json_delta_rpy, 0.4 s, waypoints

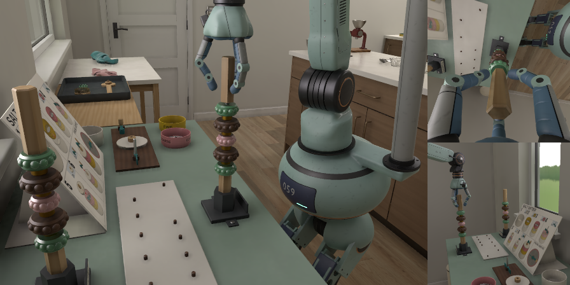R 356 77 299, 0 0 -100, -85 52 0, 38, tips 0 -27 146, 23 14 147, -23 14 146. Camera 765 679 460, -49 -79 -37, -85 53 1

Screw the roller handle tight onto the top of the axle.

{"arm": {"position": {"x": -0.1, "y": 0.1, "z": 0.1}, "rotation": {"roll": 0.0, "pitch": 0.0, "yaw": -0.7}, "grip": 0.20, "thumb": {"thumb_x": 0.0, "thumb_y": 5.8, "thumb_z": 0.0}, "index": {"index_x": -5.5, "index_y": -3.6, "index_z": 0.0}, "middle": {"middle_x": 3.0, "middle_y": -2.0, "middle_z": 0.0}}}
